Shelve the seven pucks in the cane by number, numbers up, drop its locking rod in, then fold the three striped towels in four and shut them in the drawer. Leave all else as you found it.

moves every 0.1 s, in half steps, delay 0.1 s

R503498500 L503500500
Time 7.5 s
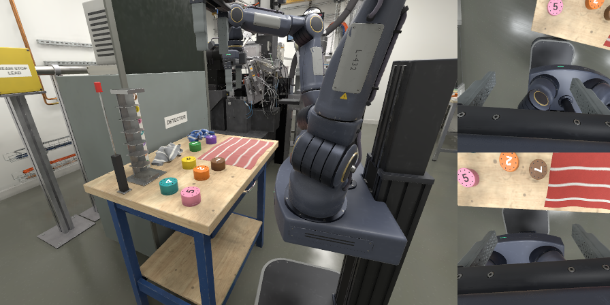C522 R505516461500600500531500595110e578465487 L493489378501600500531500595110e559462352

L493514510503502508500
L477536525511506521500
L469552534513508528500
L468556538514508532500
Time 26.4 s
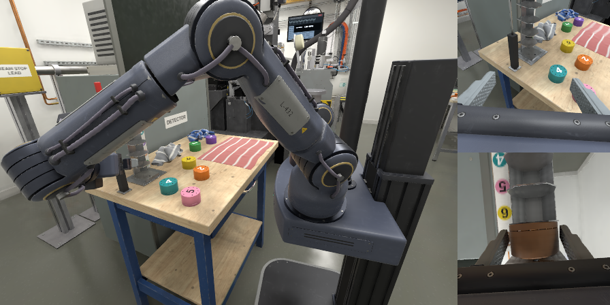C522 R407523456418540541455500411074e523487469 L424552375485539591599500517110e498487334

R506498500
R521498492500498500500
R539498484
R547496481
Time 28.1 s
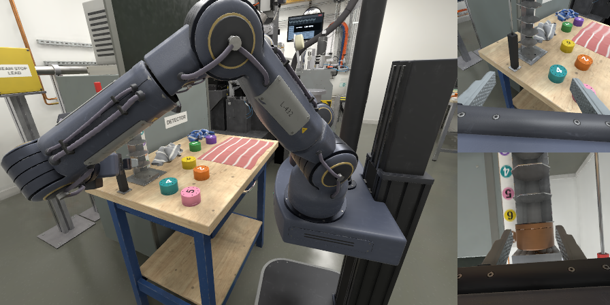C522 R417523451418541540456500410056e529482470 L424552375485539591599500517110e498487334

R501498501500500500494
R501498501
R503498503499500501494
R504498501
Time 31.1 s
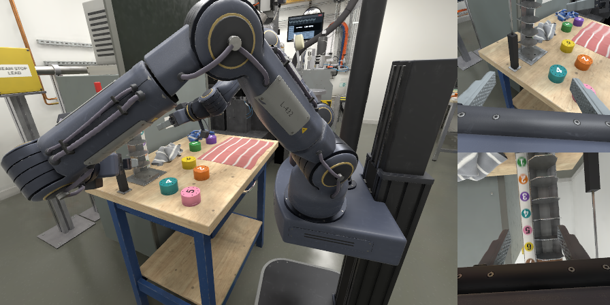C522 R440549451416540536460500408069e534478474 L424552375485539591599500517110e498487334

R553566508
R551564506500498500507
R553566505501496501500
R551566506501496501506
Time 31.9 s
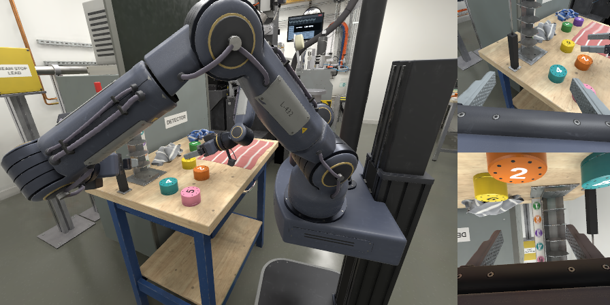C522 R461577453414539533464500407092e524487473 L424552375485539591599500517110e498487334

R523556505
R514550502
R507546501
R501542501
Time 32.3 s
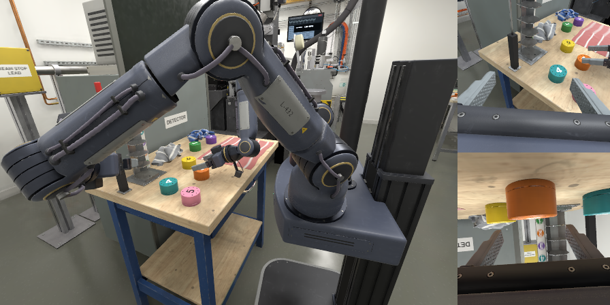C522 R466589454414539532466500406092e515497470 L424552375485539591599500517110e498487335

R501542501
R503538500
R503522503
hold
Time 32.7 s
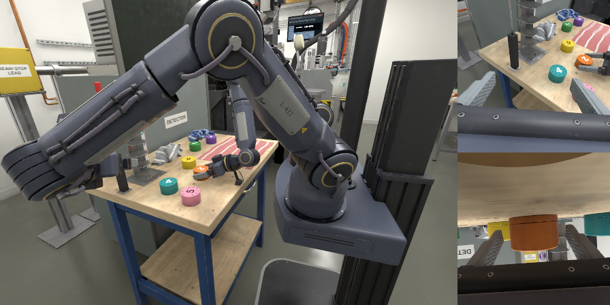C522 R466599454414539532465500406092e509506468 L424552375485539591599500517110e498487334

hold
R503498500
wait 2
R501500501
R500500500
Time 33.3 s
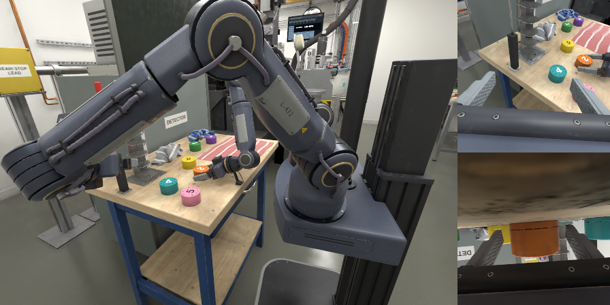C522 R466600454414539532466500406092e509506468 L424552375485539591599500517110e498487334

hold
hold
hold
R506498500
R508498500500500500494
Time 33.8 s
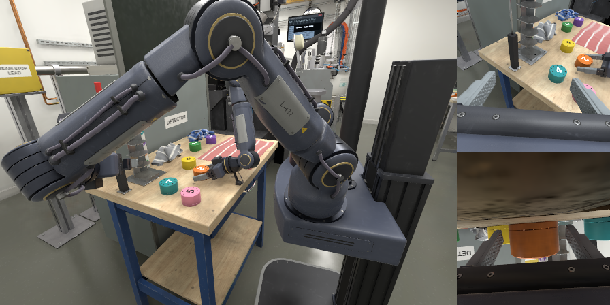C522 R466600454414539532465500406092e509507468 L424552375485539591599500517110e498487335

hold
hold
hold
R501498501500500500494
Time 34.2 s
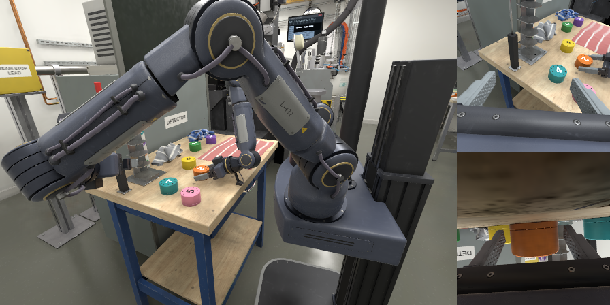C522 R466600453414539532465500406086e509507468 L424552375485539591599500517110e498487335

hold
R503498500500500500494
R503500500
R501500501500500500494
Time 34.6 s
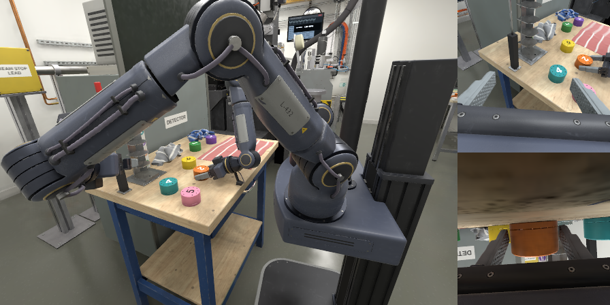C522 R466600453414539532466500406074e509506468 L424552375485539591599500517110e498487335

hold
R501498501499500501494
hold
hold
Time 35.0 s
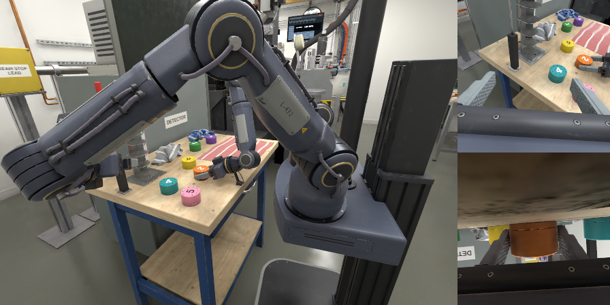C522 R466600453414539532466500406066e509507468 L424552375485539591599500517110e498487335

hold
R501472501500500500494
R499444501e531446507
R492432500
R483436498
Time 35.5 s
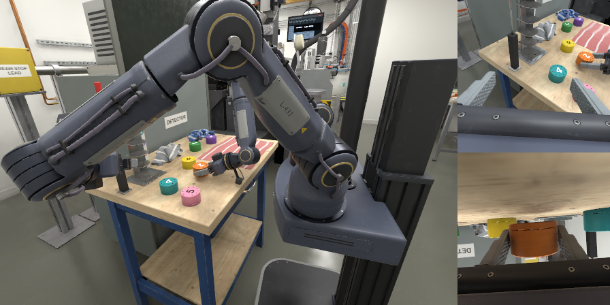C522 R466594454414539532465500406066e512501469 L424552375485539591599500517110e498487334

R461454492501502501500
R440470486501506501500
R428484480500508500500
R424492479499506501500
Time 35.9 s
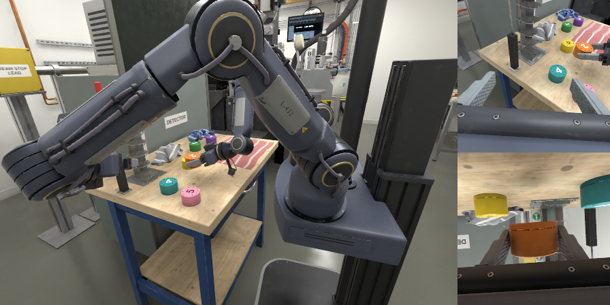C522 R457584452414539534463501407066e517494470 L424552375485539591599500517110e498487334

R421496479499506501500
R421496479500506500500
R424496482500506500500
R427496488500506500500
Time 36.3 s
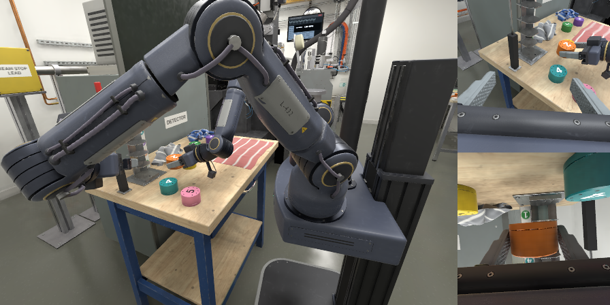C522 R440583447416539538458500409066e514498466 L424552375485539591599500517110e498487334

R434496501
R444498514
R453500522500500503500
R461500521
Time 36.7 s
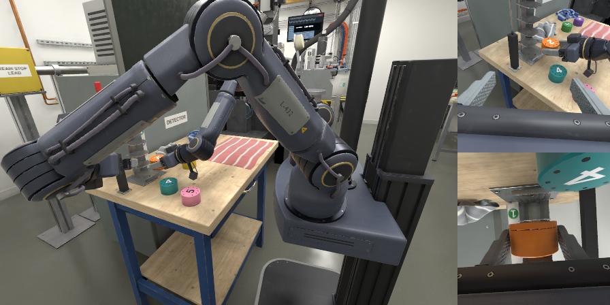C522 R425583447418540541456501410066e510504464 L424552375485539591599500517110e498487334

R466498523
R468498520
R470498518
R468498517
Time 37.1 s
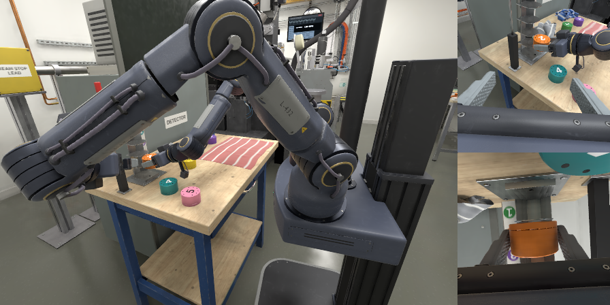C522 R416583451417539541456500410066e508507465 L424552375485539591599500517110e498487334

R468496517
R470498518
R471498517
R472498515e494514495
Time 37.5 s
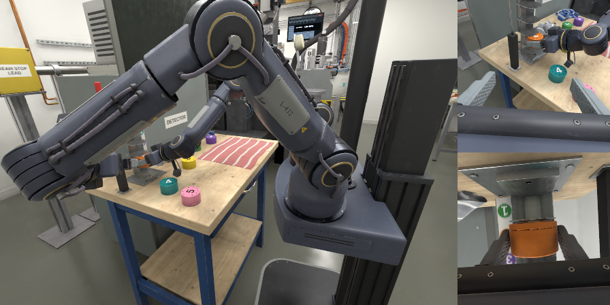C522 R408583455417539541456500410066e507511466 L424552375485539591599500517110e498487334

R481500512
R489502509
hold
R500498503
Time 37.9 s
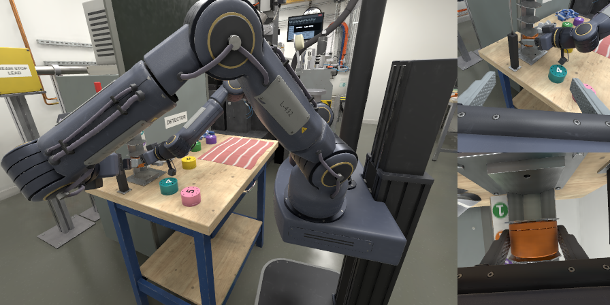C522 R403584457417539541456500410066e506513466 L424552375485539591599500517110e498487334

hold
hold
R501498501
R499498501
hold
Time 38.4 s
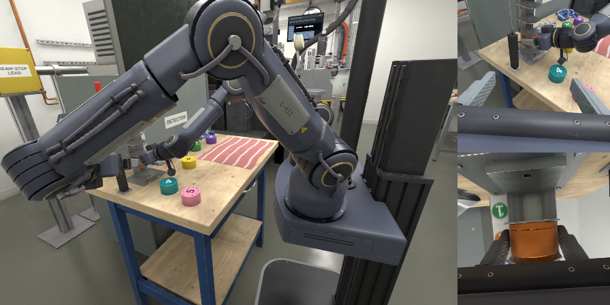C522 R403584457417539541456500410066e505514466 L424552375485539591599500517110e498487334

R501498501
hold
hold
R501498501500500500516
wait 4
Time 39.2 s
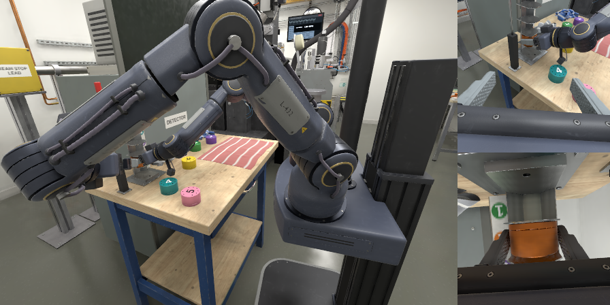C522 R402584458418539541456500410073e505514466 L424552375485539591599500517110e498487334

hold
hold
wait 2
R528498490
R553498478
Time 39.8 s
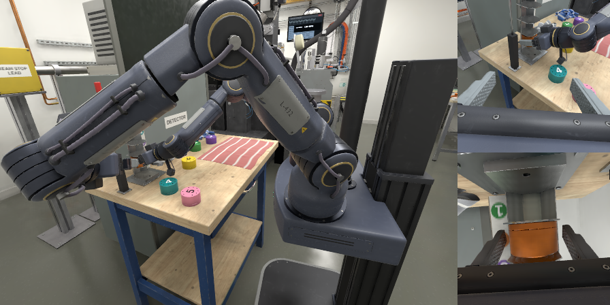C522 R402584457417539541456500410082e505514466 L424552375485539591599500517110e498487334

R560496473
R558498472
R560498471500500500500
R561498466500498500505
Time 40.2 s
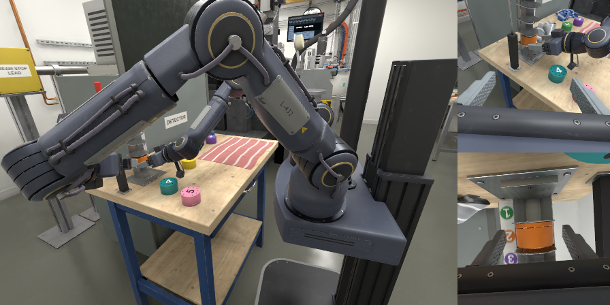C522 R414584452417539541456500410082e508508465 L424552375485539591599500517110e498487334

R562498459500492500500
R563498452500488500503
R564498445500484500500
R563498444500484500500
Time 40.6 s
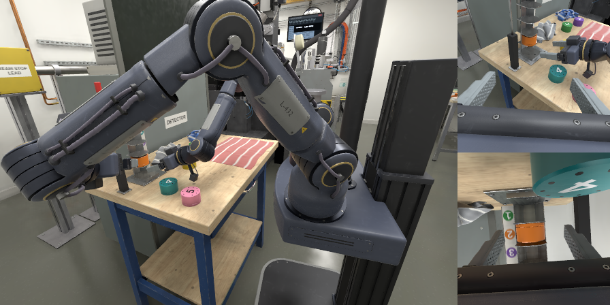C522 R427584443415539536461500408087e510503463 L424552375485539591599500517110e498487334

R561498445500484500500
R563498441500484500500
R564498442500484500504
R565498441500484500505e510486471
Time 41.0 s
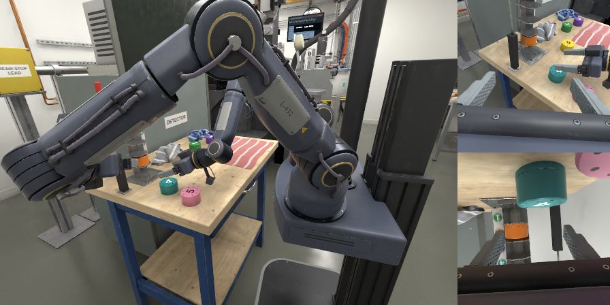C522 R440584430411539525473500404085e513499460 L424552375485539591599500517110e498487334

R564498442500484500500
R563498444500484500506
R559506448500484500500
R552516452500484500500
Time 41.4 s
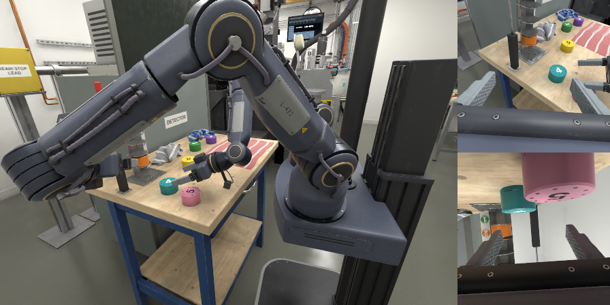C522 R456584415409539512487500401092e515497452 L424552375485539591599500517110e498487335

R537528469500490500500
R521540484
R508542494
R504542498
